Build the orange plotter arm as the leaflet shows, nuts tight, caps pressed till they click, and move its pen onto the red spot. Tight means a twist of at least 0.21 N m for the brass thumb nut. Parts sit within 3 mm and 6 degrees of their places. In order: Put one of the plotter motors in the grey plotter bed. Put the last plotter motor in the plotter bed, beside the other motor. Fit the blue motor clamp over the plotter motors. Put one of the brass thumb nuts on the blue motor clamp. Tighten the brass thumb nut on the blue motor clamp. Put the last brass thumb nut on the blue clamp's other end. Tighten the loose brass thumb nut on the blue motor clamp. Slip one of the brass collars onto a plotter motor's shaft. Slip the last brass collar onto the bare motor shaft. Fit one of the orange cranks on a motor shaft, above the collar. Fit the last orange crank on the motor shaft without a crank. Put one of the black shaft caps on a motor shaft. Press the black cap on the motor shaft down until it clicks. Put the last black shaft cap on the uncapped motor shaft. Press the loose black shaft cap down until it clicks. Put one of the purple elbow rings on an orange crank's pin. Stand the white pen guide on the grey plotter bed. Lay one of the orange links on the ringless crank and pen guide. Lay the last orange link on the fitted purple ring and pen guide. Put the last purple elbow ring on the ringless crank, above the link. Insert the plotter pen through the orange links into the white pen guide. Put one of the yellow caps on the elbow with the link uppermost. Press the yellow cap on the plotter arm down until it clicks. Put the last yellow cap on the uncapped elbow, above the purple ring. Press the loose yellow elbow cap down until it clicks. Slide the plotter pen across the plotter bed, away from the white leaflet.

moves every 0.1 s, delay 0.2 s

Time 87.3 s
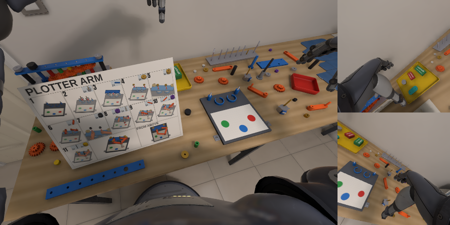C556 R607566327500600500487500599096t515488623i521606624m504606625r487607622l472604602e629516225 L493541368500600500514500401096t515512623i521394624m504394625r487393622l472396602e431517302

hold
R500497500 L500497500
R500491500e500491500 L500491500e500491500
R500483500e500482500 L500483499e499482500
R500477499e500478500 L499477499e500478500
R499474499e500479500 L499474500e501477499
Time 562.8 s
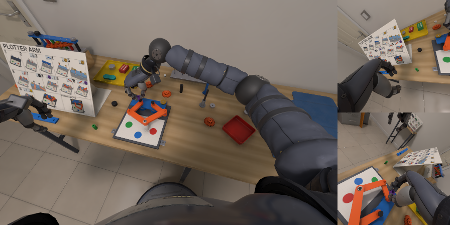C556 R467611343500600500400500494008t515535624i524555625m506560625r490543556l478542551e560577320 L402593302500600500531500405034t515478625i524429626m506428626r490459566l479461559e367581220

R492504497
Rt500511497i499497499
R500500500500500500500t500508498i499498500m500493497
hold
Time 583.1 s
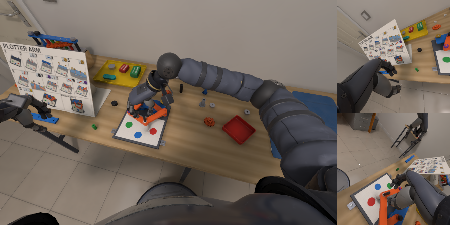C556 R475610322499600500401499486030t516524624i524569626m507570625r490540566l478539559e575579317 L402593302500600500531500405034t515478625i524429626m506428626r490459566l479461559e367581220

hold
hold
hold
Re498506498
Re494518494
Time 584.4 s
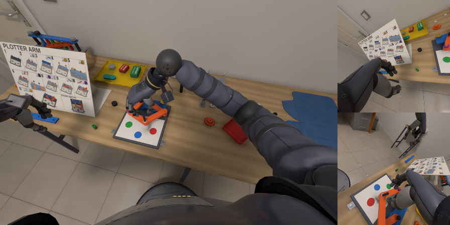C556 R475608322500600500401500486030t516524624i524569626m507570625r490540566l478539559e566595310 L402593302500600500531500405034t515478625i524429626m506428626r490459566l479461559e367581220

R513491500500504500500 L490500507
R526485501500508500500 L481504515
R538482501500512500500 L471510521500499500500
R546481502500515500500 L464518523
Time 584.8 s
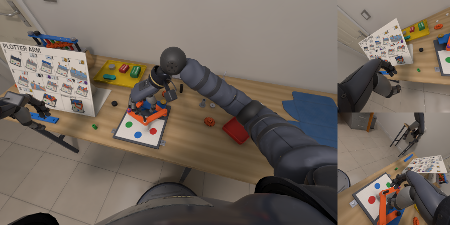C556 R479605322500600500400500491030t516524624i524569626m507570625r490540566l478539559e569595310 L398593305500600500531500405033t515477624i524430626m506429626r490459566l479461559e367581220

R550481502500516500500 L461524523501498500500
R551481502499517499500 L459527522e504509501
R552481503499517499500 L459527521500498501500e503508504
R552481504499517500500 L466524518
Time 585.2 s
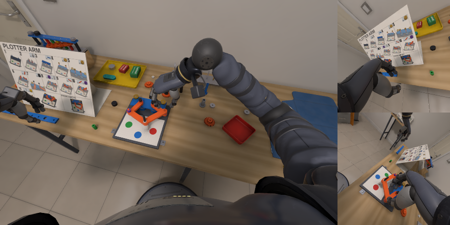C556 R496598323499600501401499511030t516524624i524569626m507570625r490540566l478539559e586592306 L384601314501600500532499405032t515477624i524430626m506429626r490459566l479461559e367582219

R552481506500517500500 L475520514
R552481506500516499500 L486514508
R551481506499516499500e536483474 L494507504
R551481506499516500500e533482471 L498503501
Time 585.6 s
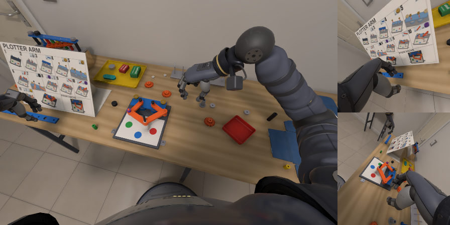C556 R523588325500600501408499540030t516524624i524569626m507570625r490540566l478539559e605586296 L368612322500600499534499406032t515477624i524430626m506429626r490459566l479461559e368584222

R551481504500516499500 L500501500
R552481501500517499500
R551481499500517500500
R546483498500515500500e527468456
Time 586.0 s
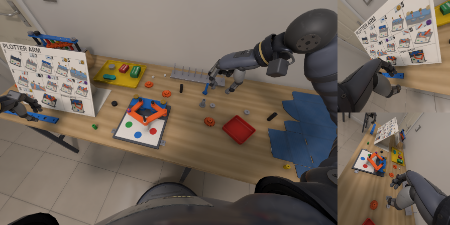C556 R546580327500600500421500561030t516524624i524569626m507570625r490540566l478539559e621577283 L368613323500600499534499406032t515477624i524430626m506429626r490459566l479461559e369584222

R541484497499513499500e515484469
R537486498499512499500e505504482
R533491499500511500500
R526496498500509500500
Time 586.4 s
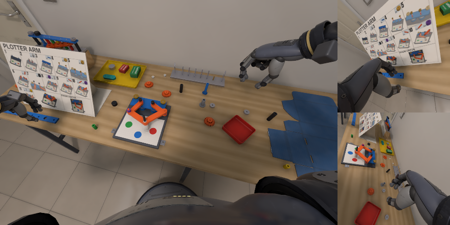C556 R566572326500600500437500578030t516524624i524569626m507570625r490540566l478539559e632565266 L368613323500600500534500406032t515477624i524430626m506429626r490459566l479461559e368584222

R514500498500505499500
hold
R500501500
hold
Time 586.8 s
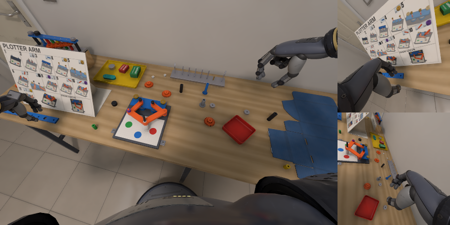C556 R574570326500600500446500584030t516524624i524569626m507570625r490540566l478539559e631573262 L368613323500600500534500406032t515477624i524430626m506429626r490459566l479461559e368584222

hold
hold
B500500502
B500500507
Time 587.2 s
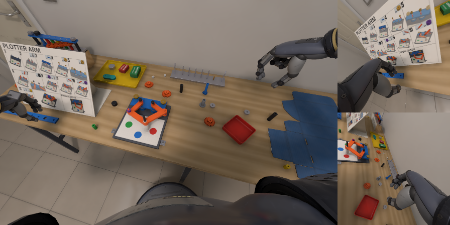C556 R575571326500600500446500584030t516524624i524569626m507570625r490540566l478539559e631573262 L368613323500600500534500406032t515477624i524430626m506429626r490459566l479461559e368584222

B500500515
B500500524
L499500499 B500500532
R499500500 B500500539
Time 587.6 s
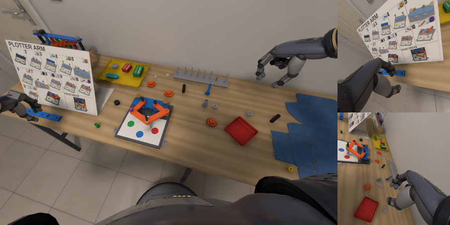C556 R575571326500600500446500584030t516524624i524569626m507570625r490540566l478539559e631573262 L368613323500600500534500406032t515477624i524430626m506429626r490459566l479461559e368584222

B500500546
R499499501 L499500499501499500500 B500500553
B500500559
L500500500500500500500 B500500564
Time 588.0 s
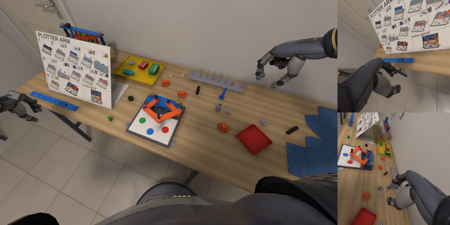C556 R575571326500600500446500584030t516524624i524569626m507570625r490540566l478539559e632573259 L367613322500600500534500406032t515477624i524430626m506429626r490459566l479461559e369584225

L500500500 B500500569
B500500573
B500500576
B500500578
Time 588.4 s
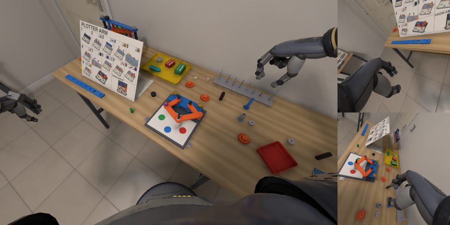C556 R574570326500600500446500584030t516524624i524569626m507570625r490540566l478539559e633572258 L367613322500600500535500406032t515477624i524430626m506429626r490459566l479461559e369584225

B500500580
L500500499 B500500581
B500500581
B500500579
